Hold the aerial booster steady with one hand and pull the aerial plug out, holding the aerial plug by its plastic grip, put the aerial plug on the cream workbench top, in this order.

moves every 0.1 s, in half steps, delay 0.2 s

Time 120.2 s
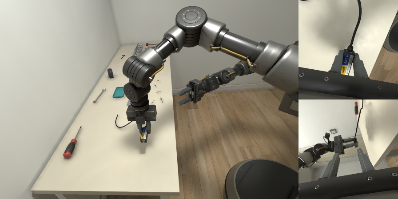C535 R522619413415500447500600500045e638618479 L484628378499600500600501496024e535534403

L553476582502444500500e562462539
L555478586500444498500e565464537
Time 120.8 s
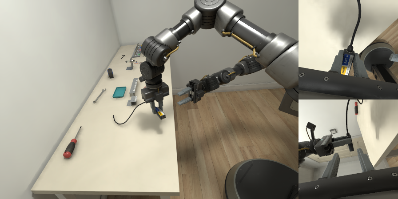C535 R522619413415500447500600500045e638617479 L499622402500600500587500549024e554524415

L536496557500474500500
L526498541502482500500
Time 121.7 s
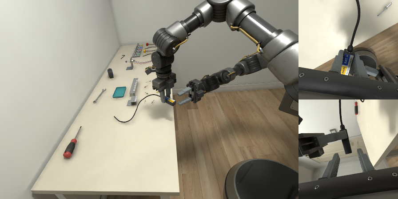C535 R522619413415500447500600500045e637617478 L507621416500600501575500566024e564523420

R455500468500500500486
R461500472
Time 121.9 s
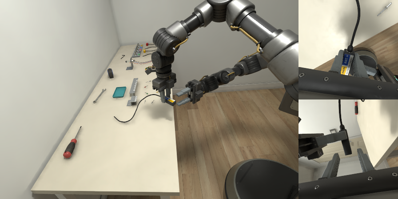C535 R519619411415500447500600500037e634616475 L507621416500600500575500566024e564523420

R475498483
R488498492
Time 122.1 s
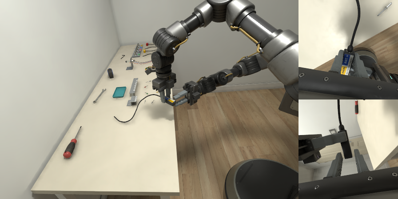C535 R515619408415500447500600500030e630615470 L507621416500600500575500566024e564523420

hold
R500500500
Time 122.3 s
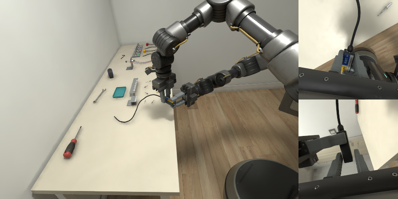C535 R512619406415500447500600500030e629615468 L507621415500600500575500566024e564523420

R500500500500500500470
hold
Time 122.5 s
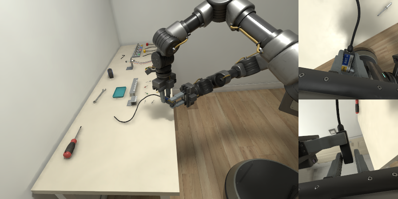C535 R512619406415500447500600500030e629615468 L507621416500600500575500566024e564523420

hold
hold
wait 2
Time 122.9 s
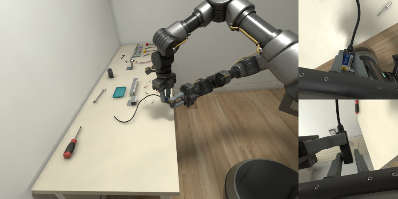C535 R512619406415500447500600500024e629615468 L507621416500600500575500566024e564523420

hold
hold
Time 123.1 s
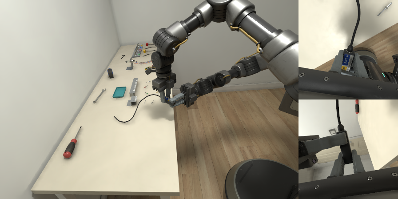C535 R512619406415500447500600500019e629615468 L507621416500600501575500566024e564523420

hold
hold
L500500500500500500510
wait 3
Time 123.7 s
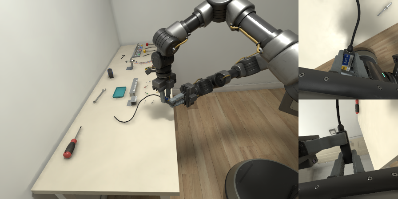C535 R512619406415500447500600500019e629615468 L507621416500600501575500566030e564523420

L498498504
L490498512
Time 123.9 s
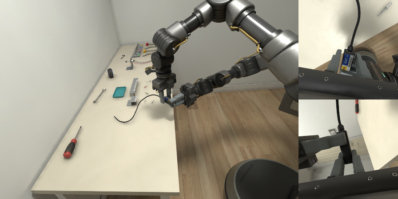C535 R512619406415500447500600500019e629615468 L507621416500600501575500566034e564523420

L485500519
L481502521
